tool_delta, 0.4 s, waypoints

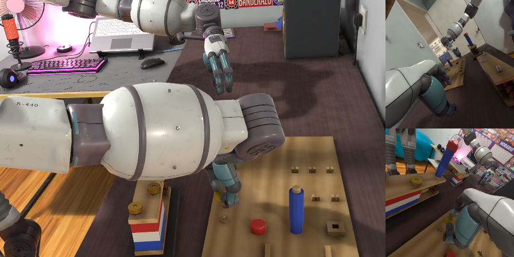R 7 569 788, -2 100 5, -31 -5 95, 9, tips 25 36 133, 27 76 136, 9 56 79. L 31 534 1277, 9 90 -42, -17 43 89, 60, tips 21 -18 153, 30 -98 154, 6 -99 154. Base. Camera 634, -4 46 89, 100 10 0

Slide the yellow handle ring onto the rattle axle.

R494606458500498548491t501504499i501496498m500500499 L501500501500500500499t500500500i500500500m500501500 B500500500
